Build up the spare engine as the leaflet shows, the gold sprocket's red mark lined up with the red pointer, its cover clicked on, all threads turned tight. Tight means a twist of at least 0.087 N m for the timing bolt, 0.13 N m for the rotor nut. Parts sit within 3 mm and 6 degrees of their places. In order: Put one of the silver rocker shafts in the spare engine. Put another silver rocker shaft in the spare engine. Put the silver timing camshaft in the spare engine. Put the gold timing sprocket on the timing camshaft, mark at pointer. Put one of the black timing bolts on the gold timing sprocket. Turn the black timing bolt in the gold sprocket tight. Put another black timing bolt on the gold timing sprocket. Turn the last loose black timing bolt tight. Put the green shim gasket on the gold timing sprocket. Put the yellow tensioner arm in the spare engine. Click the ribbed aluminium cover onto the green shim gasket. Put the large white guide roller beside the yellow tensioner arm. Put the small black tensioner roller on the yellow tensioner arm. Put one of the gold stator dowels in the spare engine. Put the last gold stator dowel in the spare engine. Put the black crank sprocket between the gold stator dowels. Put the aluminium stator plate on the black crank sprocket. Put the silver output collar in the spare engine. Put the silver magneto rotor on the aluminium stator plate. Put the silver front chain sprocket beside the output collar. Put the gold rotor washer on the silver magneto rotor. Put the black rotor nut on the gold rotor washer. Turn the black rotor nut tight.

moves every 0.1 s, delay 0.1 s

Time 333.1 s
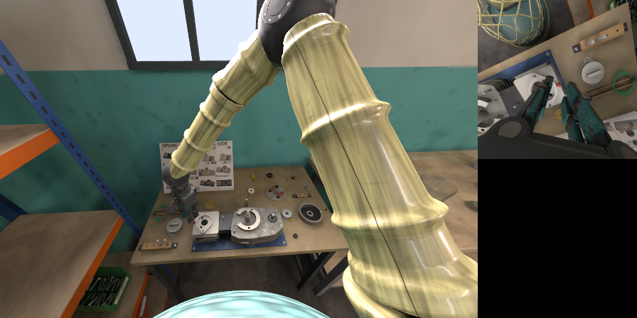C538 R444654344501600500421501562026e512501331

R456524478500509501500e461524500
R464520482500508501500e478528510
R473515487500506501500e489526513
R486507494e496515509
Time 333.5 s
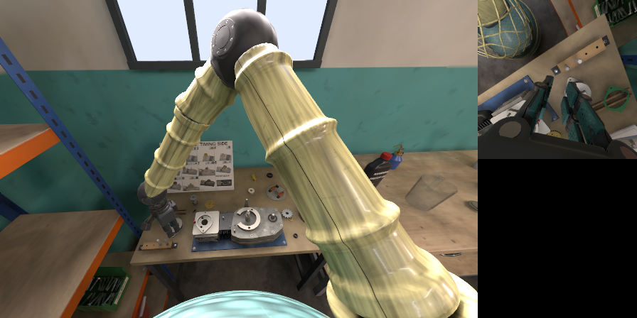C538 R427663335501600500430500571026e501512334

Re500505503
hold
hold
R500512501e495508503
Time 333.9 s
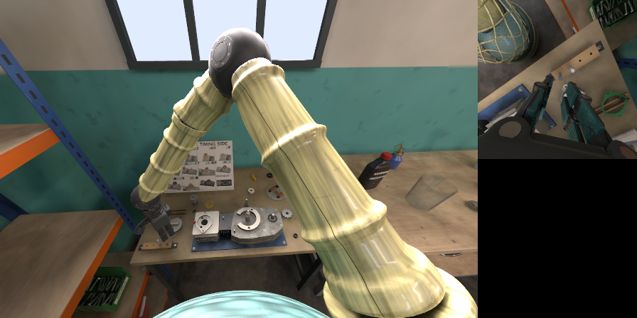C538 R424664334500600500431500572026e500513335

R500523502e495519510
R500525502e499524515
R500519502e499518510
R501511500e498509504
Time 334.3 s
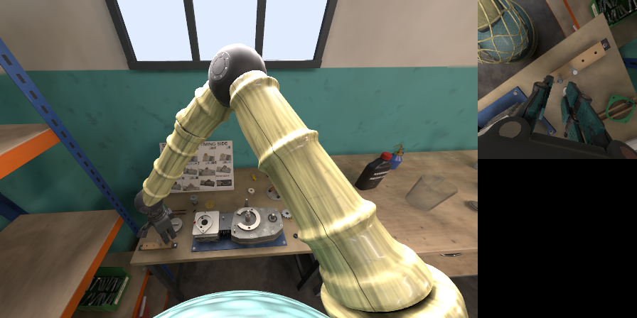C538 R424673335500600500431500572026e499522339

hold
hold
R500499500500500500474
hold
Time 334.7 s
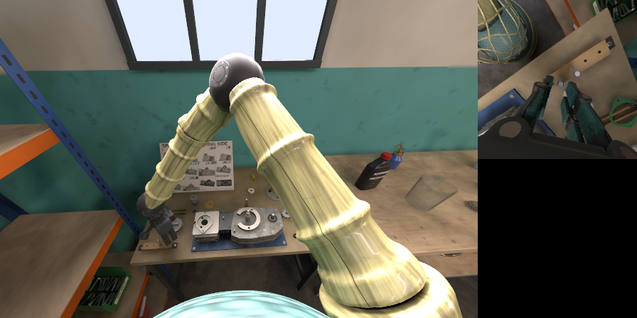C538 R424675335500600500430500572026e499523340

hold
R500500499
hold
hold
